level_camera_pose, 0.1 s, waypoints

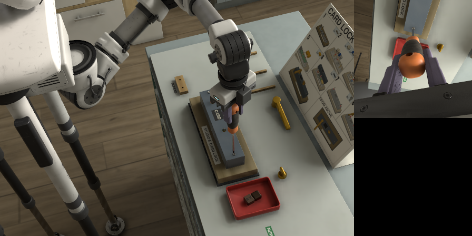R 58 885 735, 0 100 0, 74 0 67, 31. Base. Camera 2013, -7 77 64, 100 10 0
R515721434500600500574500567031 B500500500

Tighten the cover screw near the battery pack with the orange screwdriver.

R514721434501600501510499599023
